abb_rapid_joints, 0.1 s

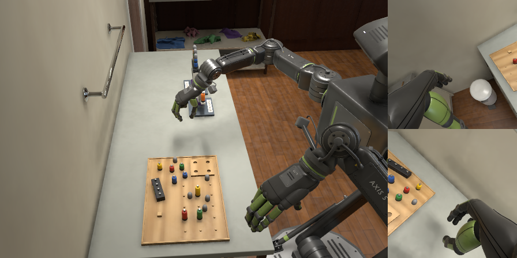R joints 88 84 -88 103 72 -56 29, 482 -454 140, 1 0 -100, 100 -9 1, 31, tips 15 24 124, 24 70 125, 6 70 125, -10 40 66, -21 39 60. L joints 100 54 -62 114 77 -101 55, 456 223 336, 0 0 -100, -100 0 0, 96, tips 15 12 123, 21 -106 124, 4 -106 125, -13 -107 122, -28 -104 102. Torso joints 340. Base. Camera 758 646 949, -21 -76 -61, -96 28 -1
T_ROB_R: MoveAbsJ [87.7,84.4,-87.9,103.0,72.4,-56.2,28.9], vmax, fine, tool0;
T_ROB_R: g_MoveTo 31.0;
T_ROB_R: Set_thumb [14.9,23.8,124.1];
T_ROB_R: Set_index [24.0,69.7,125.5];
T_ROB_R: Set_middle [6.4,69.9,125.2];
T_ROB_R: Set_ring [-9.7,40.0,66.2];
T_ROB_R: Set_little [-21.4,39.2,59.6];
T_ROB_L: MoveAbsJ [99.6,53.5,-61.9,113.9,77.5,-101.3,55.1], vmax, fine, tool0;
T_ROB_L: g_MoveTo 96.0;
T_ROB_L: Set_thumb [15.0,12.0,123.1];
T_ROB_L: Set_index [21.1,-105.7,124.2];
T_ROB_L: Set_middle [4.0,-106.2,125.3];
T_ROB_L: Set_ring [-12.6,-106.9,121.5];
T_ROB_L: Set_little [-28.2,-104.4,102.2];
Set_torso [339.9];
Set_base [0.0,0.0,0.0];

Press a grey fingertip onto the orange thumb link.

T_ROB_R: MoveAbsJ [89.3,76.4,-92.2,102.5,65.4,-57.2,41.2], vmax, fine, tool0;
T_ROB_R: g_MoveTo 31.1;
T_ROB_R: Set_thumb [15.0,23.7,124.0];
T_ROB_R: Set_index [24.0,68.9,125.5];
T_ROB_R: Set_ring [-9.8,40.1,65.7];
T_ROB_R: Set_little [-20.8,39.3,59.2];
T_ROB_L: MoveAbsJ [99.5,53.6,-61.9,113.9,77.5,-101.2,55.1], vmax, fine, tool0;
